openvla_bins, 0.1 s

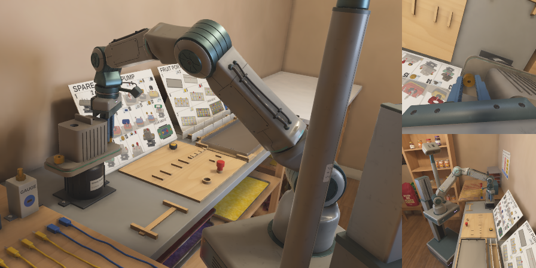R -274 4 1078, -9 93 35, -11 34 -93, 24. Base. Camera 563, 9 -93 -35

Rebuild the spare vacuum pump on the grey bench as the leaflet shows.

128 128 128 128 128 128 79 128 128 128
